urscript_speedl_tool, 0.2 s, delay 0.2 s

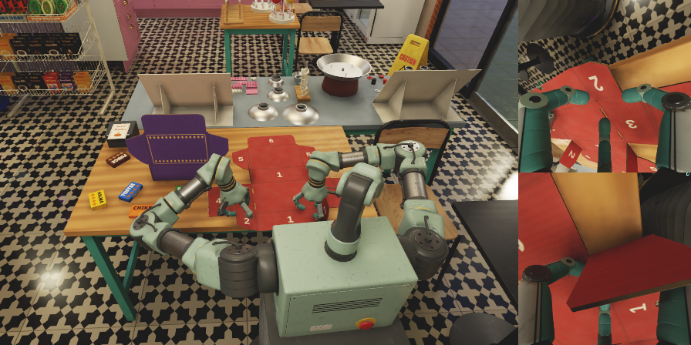R 209 982 866, -1 100 0, -68 0 -73, 46, tips 0 -31 132, 27 15 132, -27 16 132. L -45 947 827, 33 94 4, -94 33 -12, 49, tips 0 35 134, 27 -16 133, -27 -15 133. Base. Camera 985, 1 67 74, 100 -1 0

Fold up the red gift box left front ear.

speedl(in_tool([0.001, -0.001, 0.000, 0.00, 0.00, 0.00]), a=5) # right
rq_move(168) # right
set_thumb([0.000, 0.000, 0.000]) # right
set_index([0.000, 0.000, 0.000]) # right
set_middle([0.002, -0.006, 0.003]) # right
speedl(in_tool([-0.003, -0.134, -0.019, -0.24, -0.01, -0.01]), a=5) # left
rq_move(178) # left
set_thumb([0.000, 0.000, 0.000]) # left
set_index([0.000, 0.000, 0.000]) # left
set_middle([0.000, 0.000, 0.000]) # left
set_base([0.000, 0.000, 0.00])
